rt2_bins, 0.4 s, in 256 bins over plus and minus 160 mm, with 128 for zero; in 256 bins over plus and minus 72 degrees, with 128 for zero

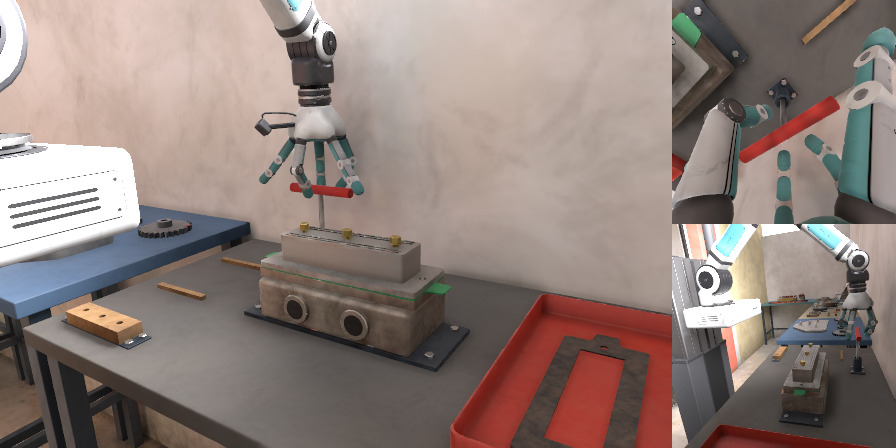R 634 27 168, 3 1 -100, 100 -3 3, 56, tips 0 -35 147, 110 -36 132, 21 29 147, -22 30 146, -111 -36 131. Camera -114 -528 350, 79 55 -27, 56 -83 -4

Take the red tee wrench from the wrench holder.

0 128 128 92 128 128 128 207 128 135 128 128 128 128 124 122 128 133 122 128 128 128 128
